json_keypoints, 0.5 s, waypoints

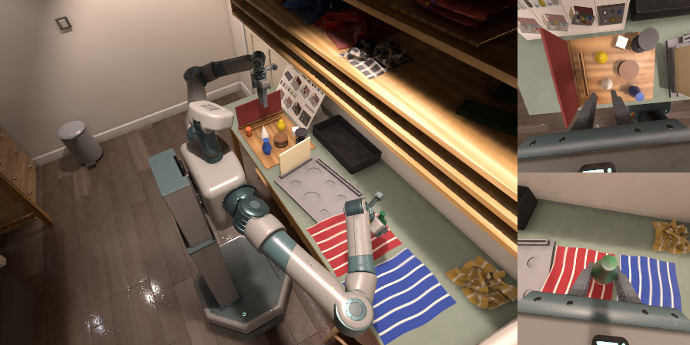R 539 -399 172, 55 -1 -83, -2 -100 0, 47. L 491 492 242, 0 -1 -100, 2 -100 1, 34. Base. Camera -90 -838 1318, 23 62 -75, 88 -46 -11
{"right": {"points": [472.8, -398.1, 271.6, 539.9, -366.1, 171.7, 538.4, -432.8, 171.6]}, "left": {"points": [491.8, 492.9, 361.6, 492.0, 464.7, 241.8, 490.8, 519.1, 241.4]}, "base": [0.0, 0.0, 0.000]}

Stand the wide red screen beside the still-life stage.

{"right": {"points": [472.7, -398.0, 271.9, 539.8, -369.0, 172.0, 538.4, -429.7, 172.0]}, "left": {"points": [510.9, 618.5, 338.2, 510.4, 591.3, 218.2, 511.4, 645.7, 218.2]}}
